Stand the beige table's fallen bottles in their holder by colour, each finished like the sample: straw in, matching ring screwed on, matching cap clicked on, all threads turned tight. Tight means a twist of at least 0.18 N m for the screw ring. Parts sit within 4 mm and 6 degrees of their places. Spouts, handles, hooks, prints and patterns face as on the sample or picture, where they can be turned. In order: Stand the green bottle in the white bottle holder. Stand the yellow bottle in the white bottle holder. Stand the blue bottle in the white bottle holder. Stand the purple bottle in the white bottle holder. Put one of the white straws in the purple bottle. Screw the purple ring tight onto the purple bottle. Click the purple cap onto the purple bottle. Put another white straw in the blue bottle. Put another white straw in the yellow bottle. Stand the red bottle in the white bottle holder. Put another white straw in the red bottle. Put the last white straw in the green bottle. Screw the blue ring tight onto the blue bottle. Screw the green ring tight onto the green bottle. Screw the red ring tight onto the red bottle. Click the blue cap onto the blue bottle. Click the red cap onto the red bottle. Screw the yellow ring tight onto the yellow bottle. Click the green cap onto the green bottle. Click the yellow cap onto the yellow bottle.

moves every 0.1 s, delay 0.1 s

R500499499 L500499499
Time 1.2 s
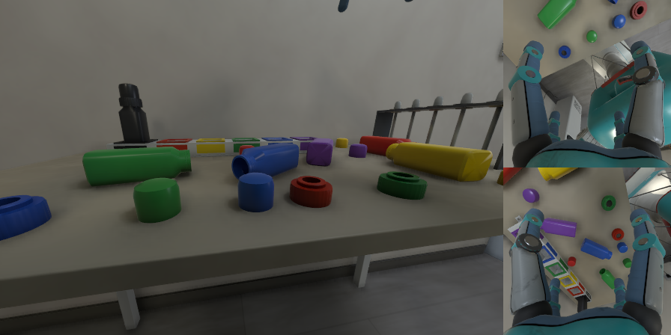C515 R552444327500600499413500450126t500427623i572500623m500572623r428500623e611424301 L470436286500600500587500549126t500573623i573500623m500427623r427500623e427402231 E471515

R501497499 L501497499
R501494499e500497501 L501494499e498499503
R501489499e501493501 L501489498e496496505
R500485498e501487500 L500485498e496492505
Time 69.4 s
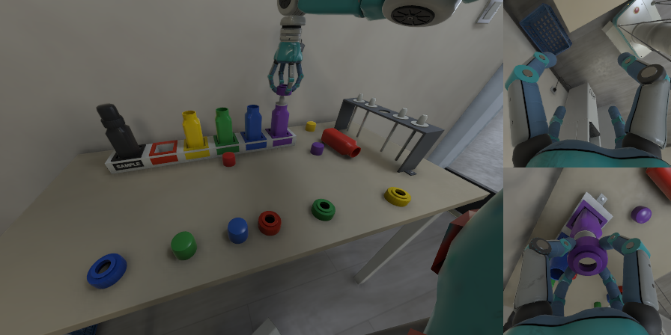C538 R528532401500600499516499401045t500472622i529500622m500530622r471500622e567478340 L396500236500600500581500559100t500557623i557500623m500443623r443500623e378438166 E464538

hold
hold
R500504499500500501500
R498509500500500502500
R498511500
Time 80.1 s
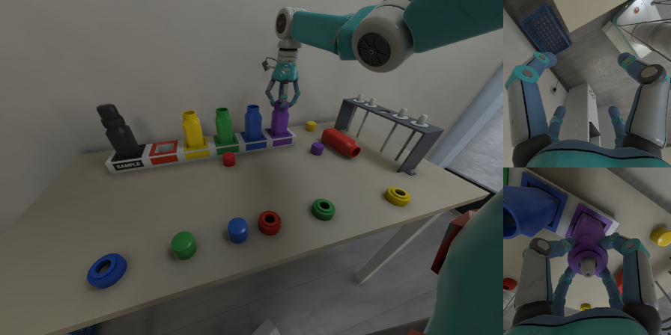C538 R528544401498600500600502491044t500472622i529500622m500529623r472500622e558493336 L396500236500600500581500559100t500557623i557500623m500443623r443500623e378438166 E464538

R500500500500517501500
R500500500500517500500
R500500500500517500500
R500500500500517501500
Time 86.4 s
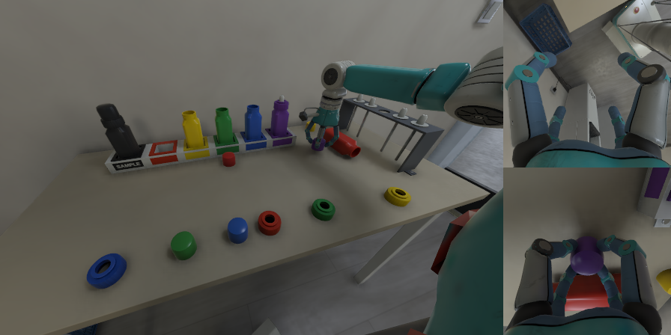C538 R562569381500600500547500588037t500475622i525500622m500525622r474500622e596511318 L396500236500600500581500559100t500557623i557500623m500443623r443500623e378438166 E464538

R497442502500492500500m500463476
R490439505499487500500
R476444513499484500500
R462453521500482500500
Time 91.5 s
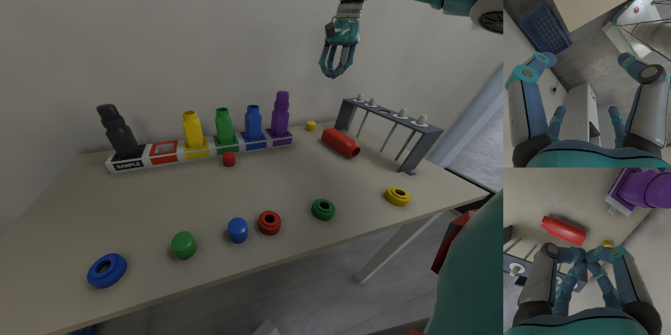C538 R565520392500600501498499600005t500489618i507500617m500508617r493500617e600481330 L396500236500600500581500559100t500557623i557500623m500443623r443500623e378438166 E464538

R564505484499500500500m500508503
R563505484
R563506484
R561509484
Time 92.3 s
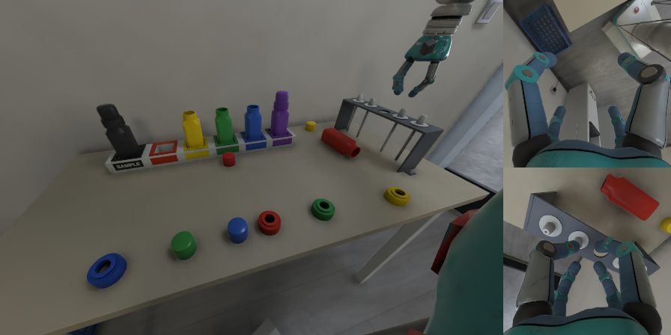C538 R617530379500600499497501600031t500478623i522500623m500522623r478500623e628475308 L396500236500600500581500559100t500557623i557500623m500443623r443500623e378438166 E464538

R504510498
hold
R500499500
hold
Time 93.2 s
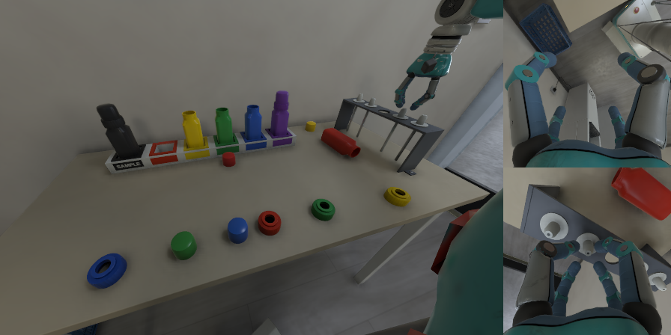C538 R619537379500600500497500600030t500478623i522500623m500522623r478500623e628478308 L396500236500600500581500559100t500557623i557500623m500443623r443500623e378438166 E464538

R500510500t500503499i496500499m500495498r505500498
Rt500507497i491500496m500490496r509500496
Rt500500501i500500501m500501501r499500501
Rt500501501i499500501m500499501r501500501
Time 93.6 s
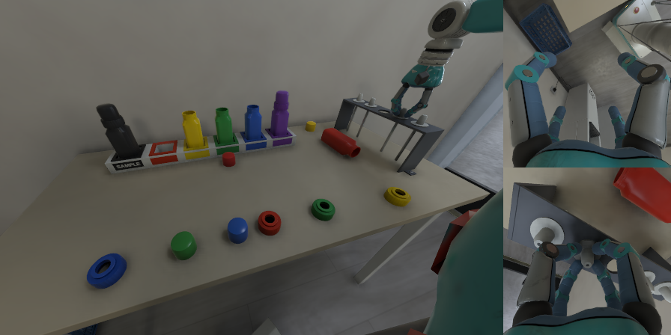C538 R619542379500600500497500600020t500483622i517500622m500516622r484500621e627481308 L396500236500600500581500559100t500557623i557500623m500443623r443500623e378438166 E464538

Rt500501502i505500502m500505502r495500502
Rt500504501i503500501
Rt500505500
Rt500502499i496500499m500496499r504500499
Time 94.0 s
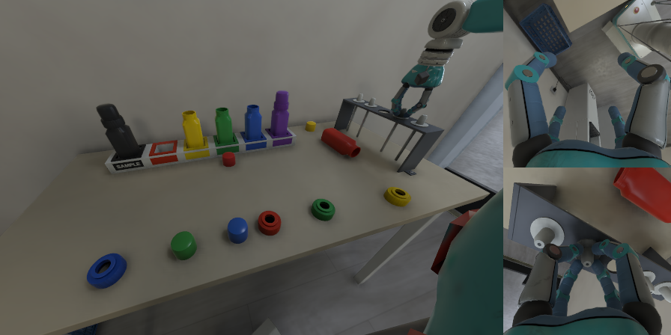C538 R619542379500600500497500600019t500485623i518500623m500517623r482500623e627481308 L396500236500600500581500559100t500557623i557500623m500443623r443500623e378438166 E464538

Rt500505497i489500496m500488496r511500496
Rt500501500i495500500m500496500r504500500
Rt500499501i497500501m500502501r502500501
Rt500502499i499500500m500497499r501500500
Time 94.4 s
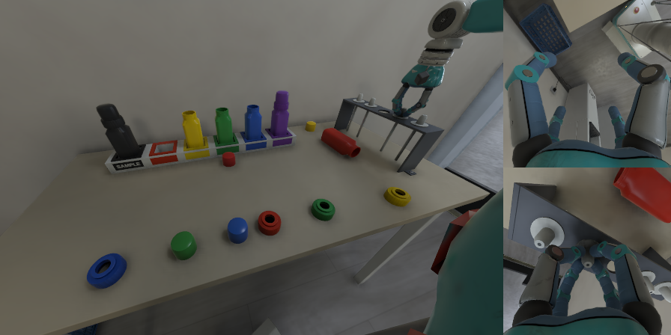C538 R619542379500600500497500600014t500487623i514500622m500515623r486500622e627481308 L396500236500600500581500559100t500557623i557500623m500443623r443500623e378438166 E464538

Rt500507496i492500495m500490495r508500496
Rt500511494i486500491m500484491r514500492
hold
Rt500509495i488500493r512500493
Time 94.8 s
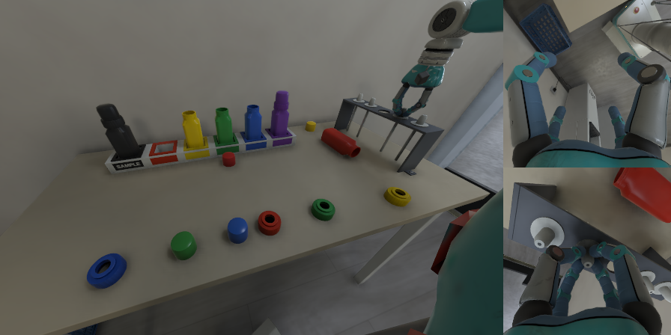C538 R619542379500600500497500600012t500488622i513500622m500514622r487500622e627481308 L396500236500600500581500558100t500557623i557500623m500443623r443500623e378438166 E464538

Ri489500494m500487493
hold
hold
R500488499
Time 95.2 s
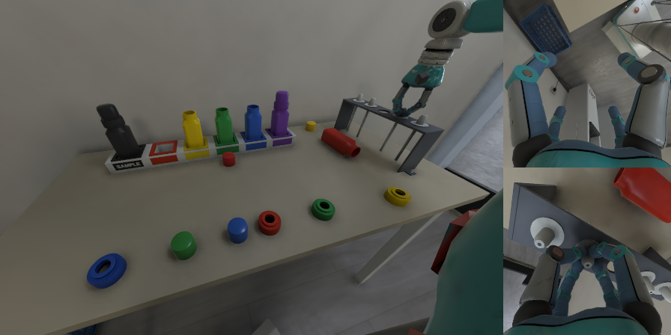C538 R619542379500600500497500600012t500489622i513500621m500514622r488500621e627481308 L396500236500600500581500558100t500557623i557500623m500443623r443500623e378438166 E464538

R500476499
R500461500
R501449499
R500438499
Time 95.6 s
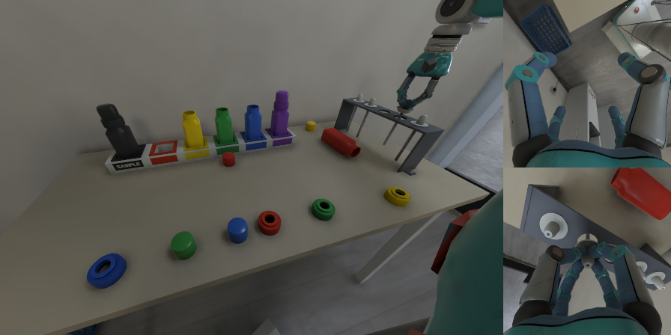C538 R619533379501600500497500600012t500489622i513500621m500514622r488500621e628476307 L396500236500600500581500559100t500557623i557500623m500443623r443500623e378438166 E464538

R497435499
R484439501
R468448503500500501500e489471512
R455465505e486481515
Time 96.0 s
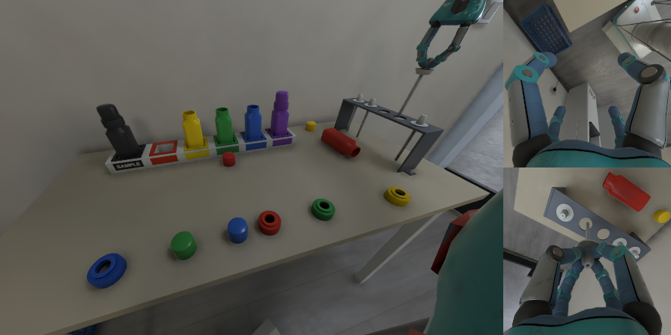C538 R616507379501600500497500600012t500489622i513500621m500514622r488500621e628463309 L396500236500600500581500559100t500557623i557500623m500443623r443500623e378438166 E464538

R449481506
R444491507
R438493508e474512528
R433493509e469507529 Le500500500
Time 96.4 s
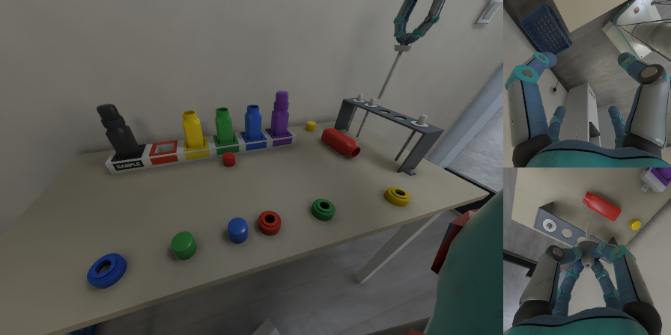C538 R591497382501600500497500600012t500489622i513500621m500514622r488500621e617461320 L396500236499600500581500558100t500557623i557500623m500443623r443500623e378438166 E464538

R432492509e465500528
R433492508500501501500e461498527
R433492508e459495526 Le500501500
R433493508e454496524
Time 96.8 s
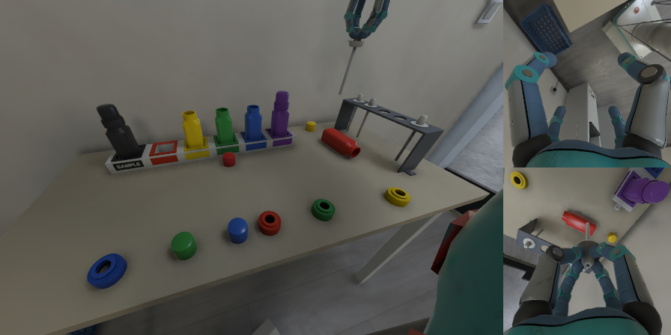C538 R566494386501600499498501600012t500489622i513500621m500514622r488500621e605461329 L396499236499600500581500558100t500557623i557500623m500443623r443500623e378438166 E464538

R433492508e451495521
R434493508e447497518
R434493508
R434496508
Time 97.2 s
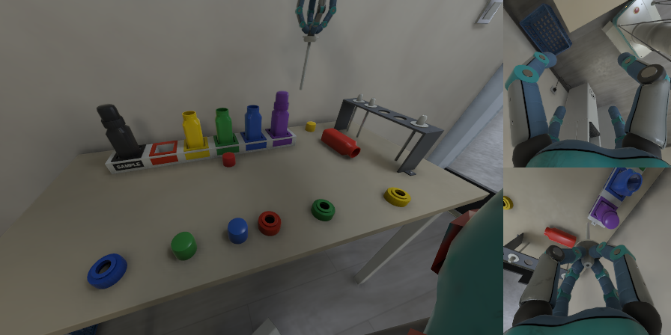C538 R533493390500600499498501600012t500489622i513500621m500514622r488500621e577459340 L396500236500600500581500559100t500557623i557500623m500443623r443500623e378439166 E464538

R434499508
R444507506
R460519504
R479524503
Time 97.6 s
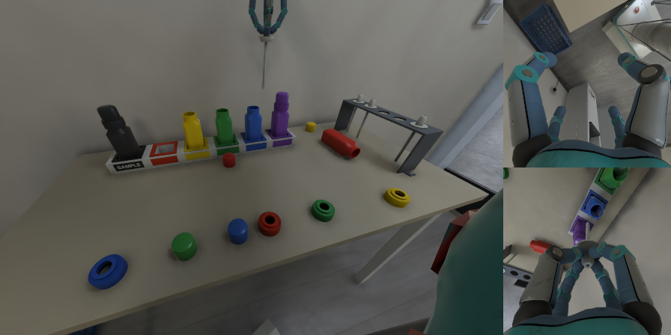C538 R509494392501600499498501600012t500489622i513500621m500514622r488500621e556458341 L396501236500600500581500558100t500557623i557500623m500443623r443500623e378439166 E464538

R493522501
R500514500
hold
R501500499
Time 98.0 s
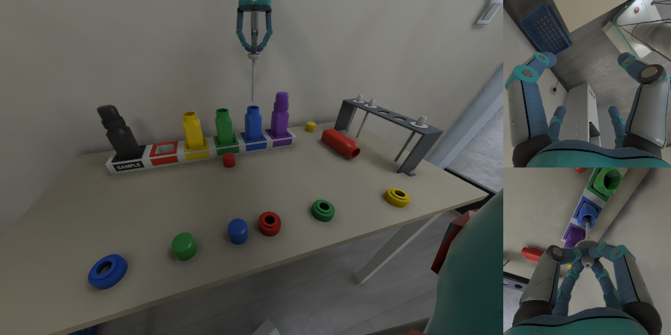C538 R503504393500600500498500600012t500489622i513500621m500514622r488500621e550462340 L396500236500600500581500558100t500557623i557500623m500443623r443500623e378439166 E464538

hold
Ri490500495m500486493
hold
hold
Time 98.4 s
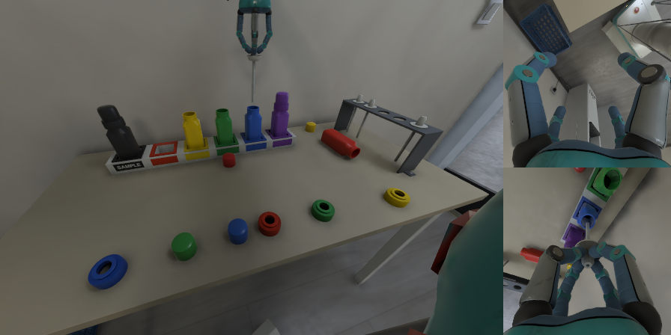C538 R503504393500600500498500600012t500489622i513500621m500514622r488500621e550463340 L396500236500600500581500559100t500557623i557500623m500443623r443500623e378439166 E464538

R499508499502499499500 Le501504500
R499520499503499498500
R499534499
R499541500
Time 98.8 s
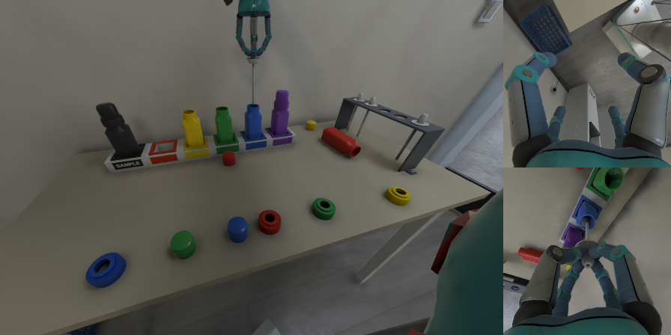C538 R503507393502600502497498600012t500489622i513500622m500514622r488500621e551464340 L396499236500600500581501558100t500557623i557500623m500443623r443500623e378438166 E464538

R500546499
R501544499
R501539500
R500532500
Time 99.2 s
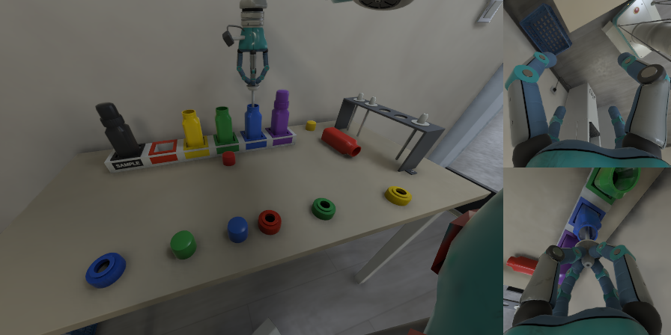C538 R502526393502600502497498600012t500489622i513500622m500514622r488500621e552475340 L396499236500600500581500559100t500557623i557500623m500443623r443500623e378438166 E464538

R500524500501500500500
R501517499
R500508499
hold
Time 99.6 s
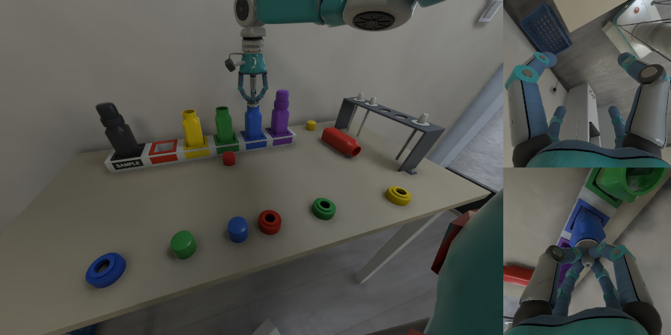C538 R502538393502600503497497600012t500489622i513500622m500514622r488500621e550480338 L396499236500600500581500559100t500557623i557500623m500443623r443500623e378438166 E464538

hold
Rm501485492
Rt500507496i492500496m501489494r509500495
Rt500502499i497500499m500496498r503500499
Rt500499500i501500500m500501500r499500500
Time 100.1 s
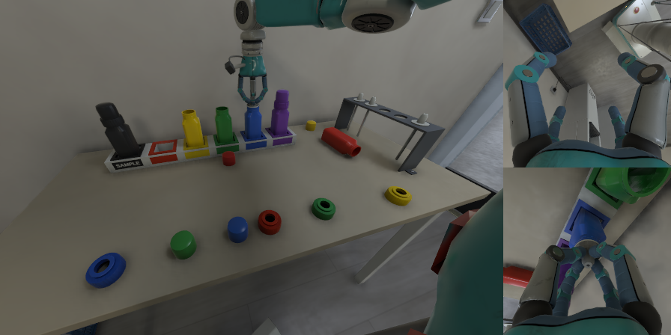C538 R502539393502600503497497600012t500489622i513500622m500514622r488500621e550481338 L396499236500600500581500558100t500557623i557500623m500443623r443500623e378438166 E464538

Rt500498500i502500500m500502500r498500500
Rt500497500i503500500m500503500r497500500
Rt500496500i504500500m500503500r497500500
Rt500497500i503500500m500503500r497500500
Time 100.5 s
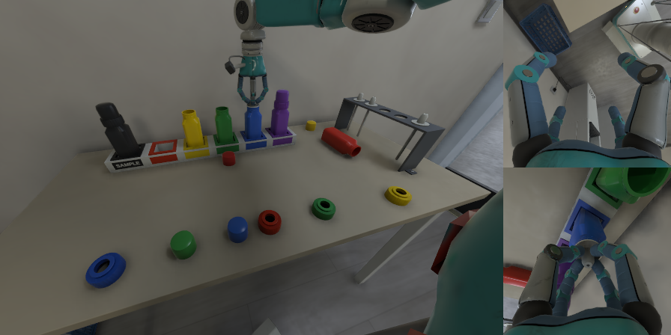C538 R502539393502600503497497600017t500486622i515500622m500517622r485500622e550481338 L396499236500600500581500558100t500557623i557500623m500443623r443500623e378438166 E464538

Rt500496500
R501497499t500494501i505500501m500504501r495500501
R501489499t500494501i505500501m500504501r494500501
R501477499i505500501
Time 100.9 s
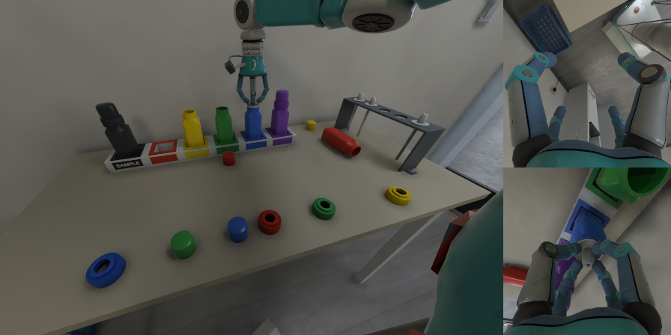C538 R502537393502600503497497600028t500479623i520500622m500521623r480500622e551480339 L396499236500600500581500558100t500557623i557500623m500443623r443500623e378438166 E464538

R500462499
R504453498500499500500i501500500r499500500e508476505
R524458494499497500500
R546471488499496500500
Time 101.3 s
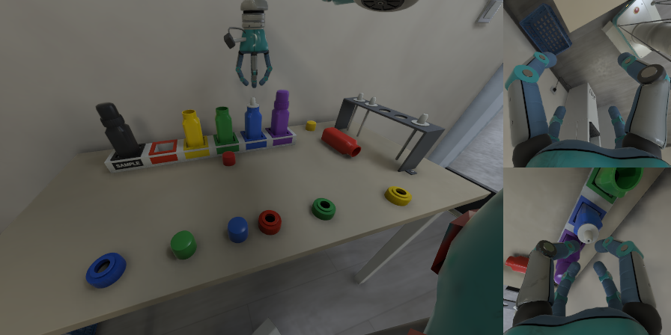C538 R504522393502600503496497600031t500477623i523500623m500522623r477500623e553474340 L396499236500600500581500559100t500557623i557500623m500443623r443500623e378438166 E464538

R560487485499496501500
R564496484499496501500
R564501484499496500500
R564502484500496500500
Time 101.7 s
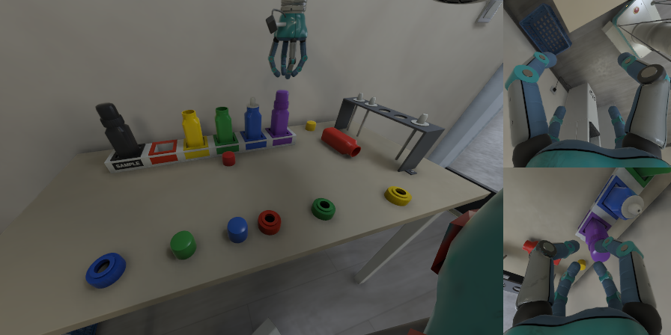C538 R530518387501600502490498599031t500477623i522500623m500522623r477500623e580472339 L396499236500600500581500559100t500557623i557500623m500443623r443500623e378438166 E464538

R565503484500496500500
R565504484499496500500
R564504485499496500500
R565503485499496500500e542467467
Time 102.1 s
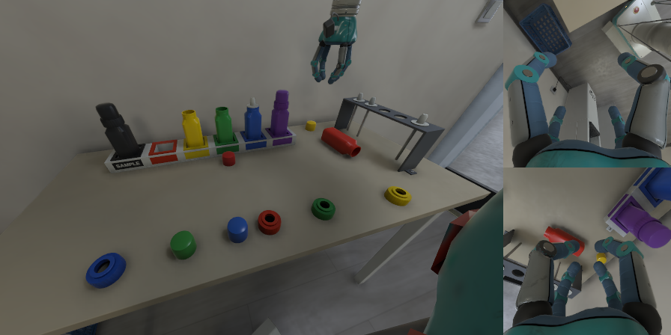C538 R558520380501600502484498599031t500477623i522500623m500522623r477500623e605468329 L396499236500600500581500559100t500557623i557500623m500443623r443500623e378438166 E464538

R565503485499496500500
R565503484500496500500
R565503484500496500500
R565504485499497500500
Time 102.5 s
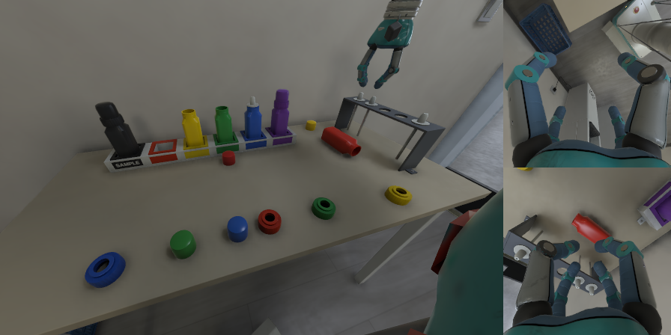C538 R586521374500600501478499598031t500477623i522500623m500522623r477500623e621451314 L396498236500600500581500559100t500557623i557500623m500443623r443500623e378438166 E464538

R564505486499497500500
R562507486500496499500
R555513487500496499500
R545518489500497500500
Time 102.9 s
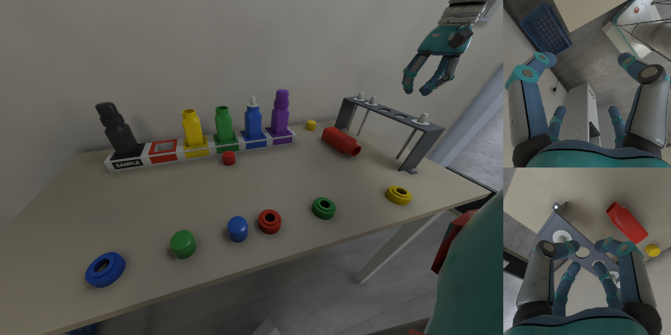C538 R613524368500600501473499596031t500477623i522500623m500522623r477500623e622435305 L396498236500600500581500559100t500557623i557500623m500443623r443500623e378438166 E464538

R528519493
R513517496
R504510498
hold
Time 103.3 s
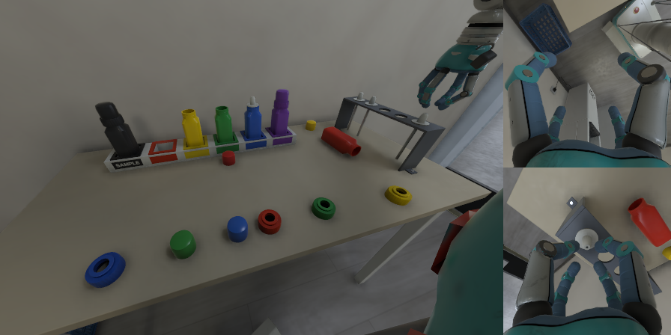C538 R623532365499600501472499596031t500477623i522500623m500522623r477500623e622436305 L396498236500600500581500558100t500557623i557500623m500443623r443500623e378438166 E464538

hold
hold
R499508499499499500500
R499518499t500503500i497500501m500497500r503500501
R499521500t500503499i497500499m500496498r503500499
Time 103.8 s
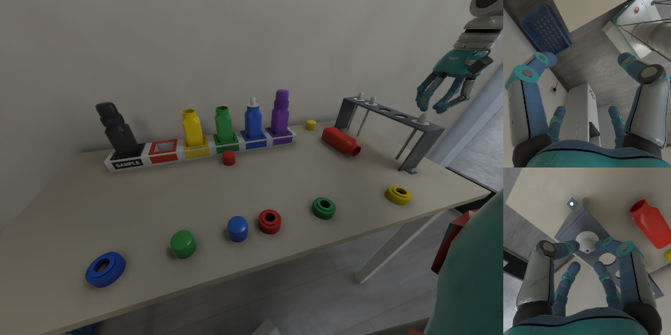C538 R623535365500600500471500596031t500477623i522500623m500522623r477500623e623438306 L396498236500600500581500559100t500557623i557500623m500443623r443500623e378438166 E464538

R500517500t500507497i491500497m500490496r509500497
R500509500t500502499i497500499m500497499r502500499
Rt500505499i493500498m500494498r507500498
Rt500498501i501500501m500502501r499500501
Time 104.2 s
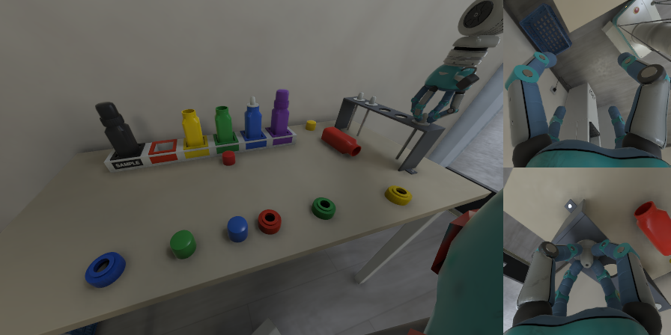C538 R623541365500600500471500596018t500483622i515500621m500515621r484500621e624443308 L396498236500600500581500559100t500557623i557500623m500443623r443500623e378438166 E464538

R500499499t500503499i495500498m500496498r505500498
Rt500502501i499500502m500500502r501500502
Rt500502501
Rt500502501i499500502m500500502r496500502
Rt500503501i497500501m500497501r496500501
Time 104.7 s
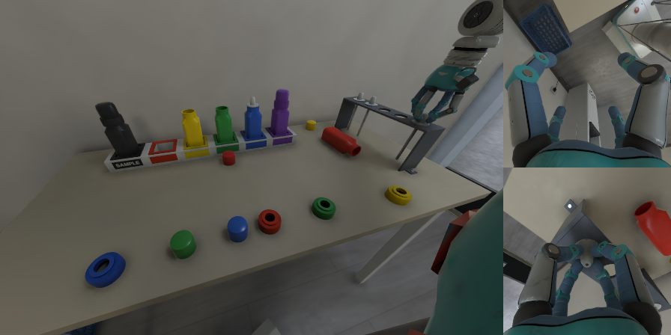C538 R623541365500600500471500596017t500485622i514500623m500515623r485500623e624443308 L396498236500600500581500559100t500557623i557500623m500443623r443500623e378438166 E464538

Ri498500500m500498500r499500500
Rt500503498i494500497m500495497r508500497
Rt500506496i490500494m500490494r514500494
Ri490500494m500489494
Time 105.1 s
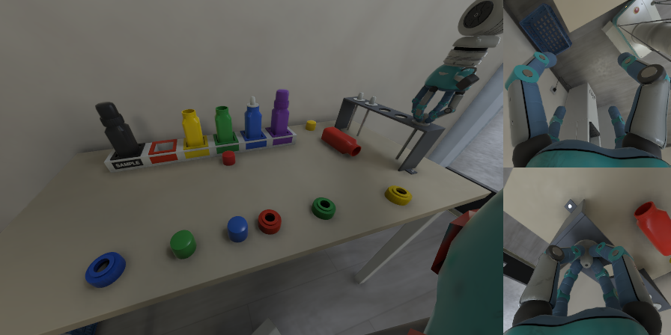C538 R623541365500600500471500596014t500487623i512500623m500514623r485500622e624443308 L396498236500600500581500559100t500557623i557500623m500443623r443500623e378438166 E464538

Rm500491495r510500496
hold
hold
R500489500i492500496m500491496r510500495
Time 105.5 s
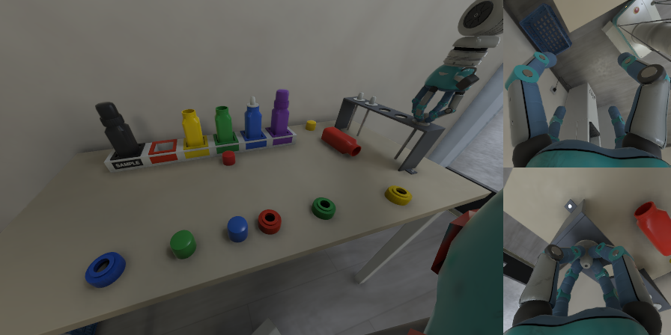C538 R623541365500600500471500596012t500487622i511500622m500513622r486500622e624443308 L396498236500600500581500558100t500557623i557500623m500443623r443500623e378438166 E464538

R500477500
R500463500
R501451499500501500500
R501441499
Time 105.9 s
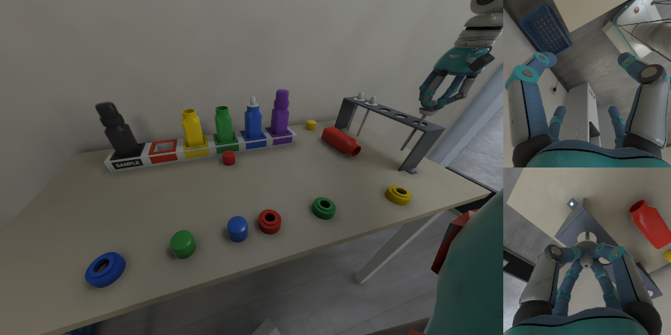C538 R623530365500600500471500596012t500487622i512500622m500513622r486500622e623437306 L396498236500600500581501559100t500557623i557500623m500443623r443500623e378438166 E464538

R499437497
R492439490
R484445479
R474458466e494468464
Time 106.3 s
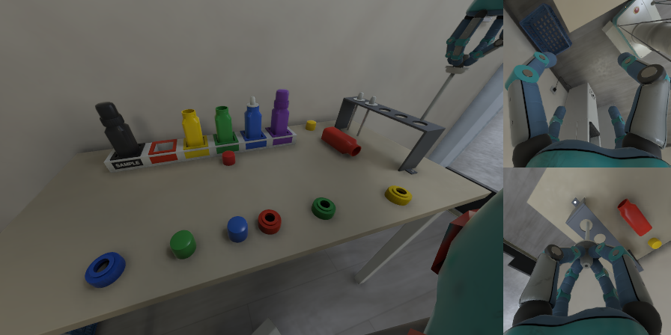C538 R619501361500600500471500596012t500487622i512500622m500513622r486500622e617418294 L396498236500600500581501558100t500557623i557500623m500443623r443500623e378438166 E464538

R466472456t500506497i491500496m501490495r511500495e503478457
R463483451e510490455
R463489450t500507496i490500494m501489494r513500493e513499457
R465491455t500508495i488500493m501487493r514500492e514506463
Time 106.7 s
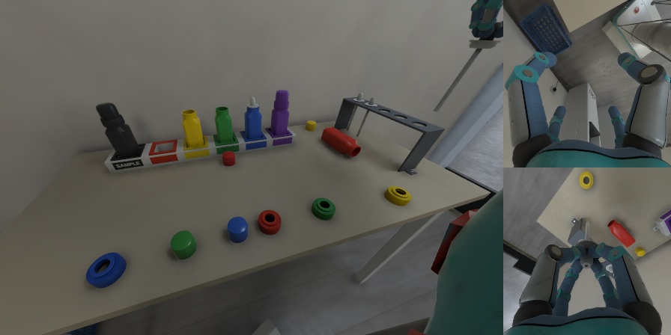C538 R606493343500600500471500596012t500488622i512500622m500513622r486500622e619413280 L396499236500600500581500559100t500557623i557500623m500443623r443500623e378438166 E464538

R469492462i487500493m501486493r515500492e519517472
R478494473499500501500m501486492e520522482
R487496483t500507496i489500494m501488493r513500493e515519491
R493498492t500506497i491500495m501490494r512500494e507509497
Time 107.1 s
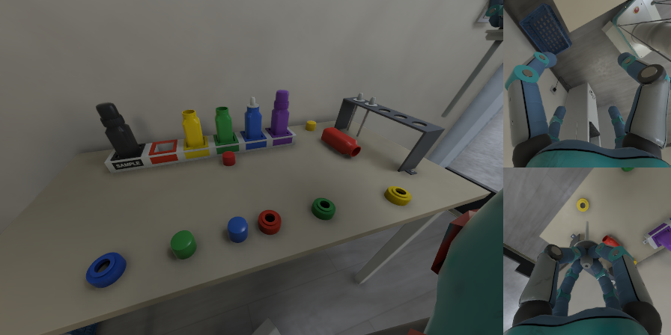C538 R595490329500600500471500596012t500488621i511500622m500513622r486500622e626418267 L396499236500600500581500558100t500557623i557500623m500443623r443500623e378438166 E464538

R497498497t500505498i493500496m501491496r510500495e502503500
Rm501491496
Rm501491496
Rm501491495
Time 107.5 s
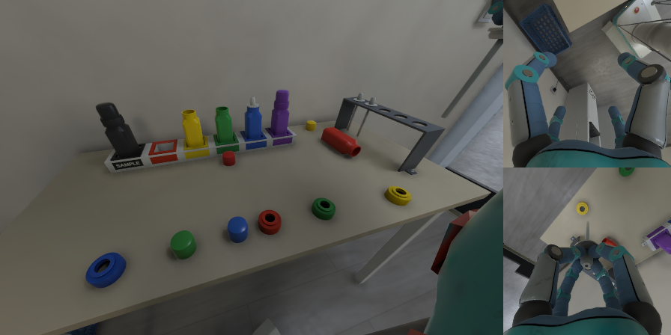C538 R593490327500600499471501596012t500487622i512500622m500513622r486500622e628421266 L396499236500600500581500558100t500557623i557500623m500443623r443500623e378438166 E464538

Rm501491495
Rm502491496 B504500499
Ri492500497m502491496 B515500496
Rm502491496 B529500492
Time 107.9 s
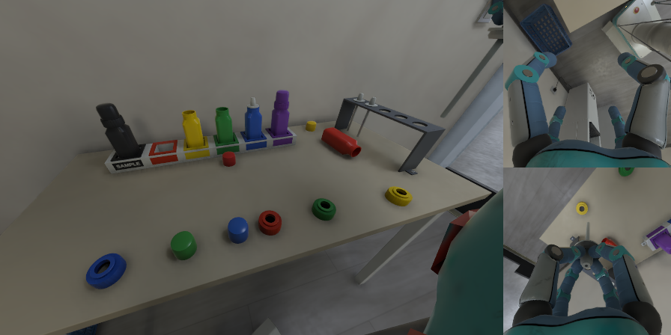C538 R593490327500600500471500596012t500487622i512500622m500513622r486500622e628421266 L396499236499600500581500559100t500557623i557500623m500443623r443500623e378438166 E464538

Rm502491496 B541500488
Ri492500496m502491496 B550500485
Rm502491495 B555500483
Rm502491495 B554499483
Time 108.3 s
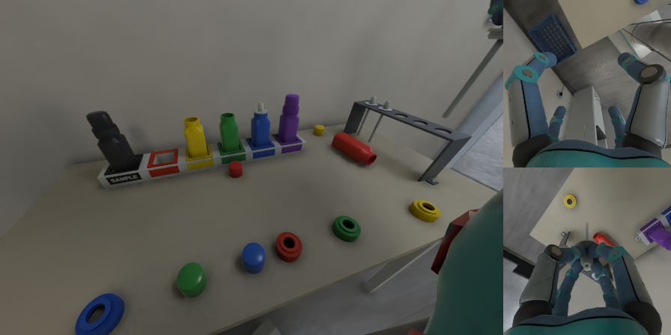C538 R593490327500600499471501596012t500487622i512500622m500513622r486500622e630421264 L396499236500600500581500558100t500557623i557500623m500443623r443500623e380438163 E464538

Rm502491495 B548499486
Rm502491496 B538498492
Rm502491496 B525498497
Rm502491496
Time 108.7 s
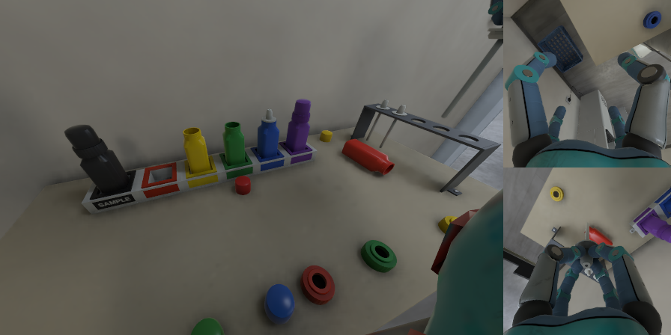C539 R593490327501600499471501596012t500487622i512500622m500513622r486500622e629421265 L396499236500600499581500558100t500557623i557500623m500443623r443500623e379438165 E464538

Rm502491496
Rm502491495
Rm502491495
Rm502491495
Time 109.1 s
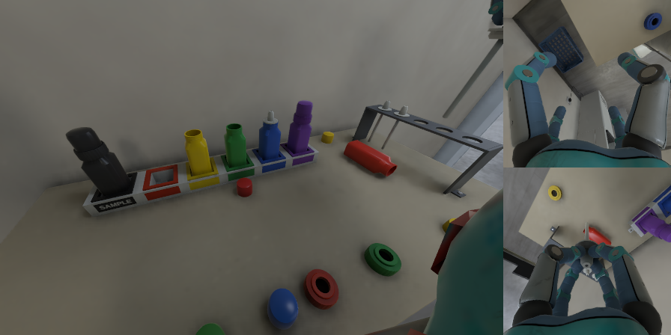C538 R593490327500600500471501596012t500487622i512500622m500513622r486500622e628421266 L396499236499600500581500559100t500557623i557500623m500443623r443500623e378438167 E464538

Rm502491496
Rm502491496
Rm502491496
Rm503491496
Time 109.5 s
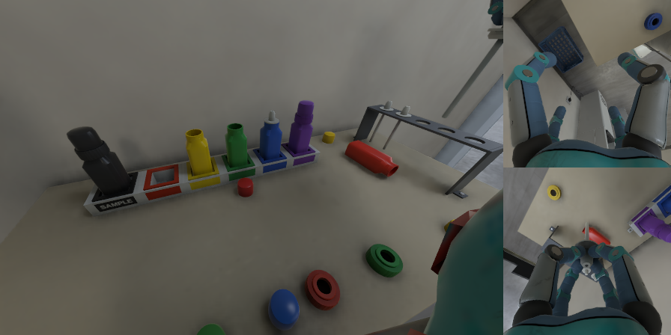C538 R593490327500600499471501596012t500487622i512500622m500513622r486500622e628421266 L396499236499600500581500559100t500557623i557500623m500443623r443500623e378438167 E464538

Rm503491495
R497499500m503491495 B500500500
R489500501500499500500m503491495e504507510
R477501505500497500500m503491496e506512521
